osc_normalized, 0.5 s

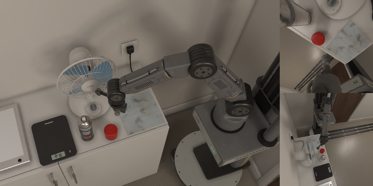R 543 -163 164, -1 0 -100, -62 -78 0, 40. Base. Camera 748 494 1498, -22 -47 -86, -93 36 4

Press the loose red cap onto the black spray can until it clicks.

[0.250, 0.110, -0.280, -0.004, -0.001, -0.184, -1.00, 0.000, 0.000, 0.000]
